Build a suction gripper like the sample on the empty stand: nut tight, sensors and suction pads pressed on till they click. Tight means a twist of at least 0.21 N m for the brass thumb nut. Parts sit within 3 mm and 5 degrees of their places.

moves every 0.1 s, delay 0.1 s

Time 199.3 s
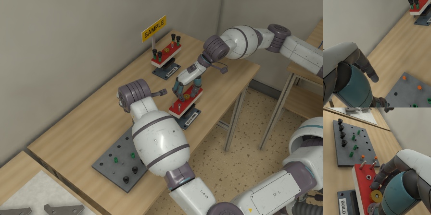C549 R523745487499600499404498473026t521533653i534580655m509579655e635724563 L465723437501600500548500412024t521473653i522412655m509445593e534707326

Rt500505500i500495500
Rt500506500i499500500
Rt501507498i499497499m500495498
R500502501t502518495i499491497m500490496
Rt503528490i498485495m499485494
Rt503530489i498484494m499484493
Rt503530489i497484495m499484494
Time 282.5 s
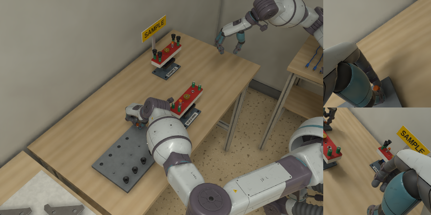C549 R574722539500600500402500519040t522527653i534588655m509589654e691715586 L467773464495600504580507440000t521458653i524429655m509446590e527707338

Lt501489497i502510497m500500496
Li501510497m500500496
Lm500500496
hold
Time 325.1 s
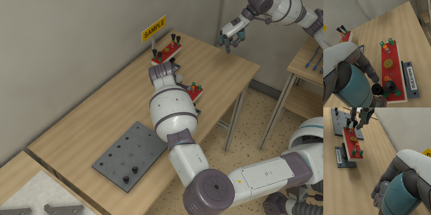C549 R573722539500600500403500476000t529554600i526560654m509555593e692718586 L507738471498600497472497404021t521470653i523414655m509445590e527696343

hold
Lm500500502
Lm500501502
L500496499
L500487499
L499476498
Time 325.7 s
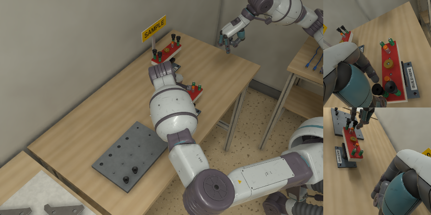C549 R573722539500600500403500476000t529554600i526560654m509555593e692718586 L507736471498600497472497404020t521470653i523414655m509446593e527695343

L495467492500499500500e502494499
L490470483500497500500e504501491
L482492470501494500500
L476514461501492499500
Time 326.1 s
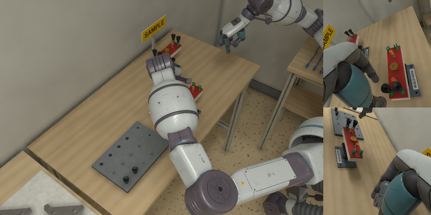C549 R574722539500600499403500476000t529554600i526560654m509555593e692718586 L503726464498600498477497403020t521470653i523414655m509446593e529696339

L473524458501492499500
L474526459501493500500
L476526461501493500500
L477525461501492500500
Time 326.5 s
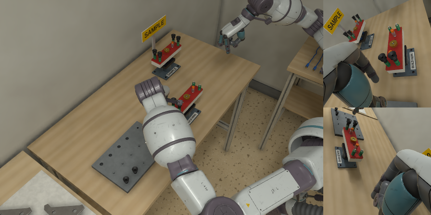C549 R573722539500600500403500476000t529554600i526560654m509555593e692718586 L492737446500600500488500401020t521470653i523414655m509446593e534708325

L475525460501492500500
L475526460501493500500
L475526460501493500500
L475525460501492500500
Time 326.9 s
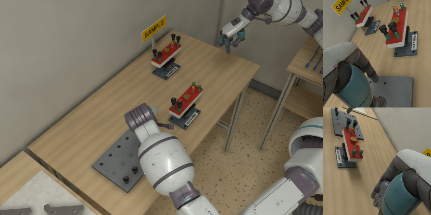C549 R573722539500600500403500476000t529554600i526560654m509555593e692718586 L481748429500600502499502400020t521470653i523414655m509446593e541719315

L476525460501492500500
L476525461501493500500
L477525462500493501500e513515486
L480524467500493500500e512510488
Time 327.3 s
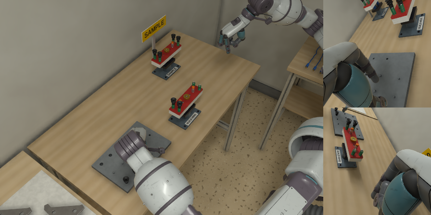C549 R573722539500600500403500476000t529554600i526560654m509555593e692718586 L471759412500600504511504401020t521470653i523414655m509446593e547727308

L486521477500496500500
L492515487500498501500
L497508496500499501500
hold
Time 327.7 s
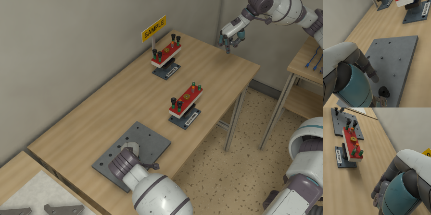C549 R573722539500600500403500476000t529554600i526560654m509555593e692718586 L467766405500600504515505401020t521470653i523414655m509446593e550730306

hold
hold
hold
L501508501
L502515502
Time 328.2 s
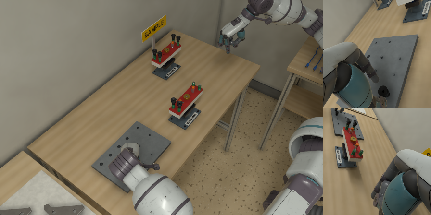C549 R573722539500600500403500476000t529554600i526560654m509555593e692718586 L467766405499600504515504401020t521470653i523414655m509446593e550730305

L501516502
L500513501
L500508500
hold
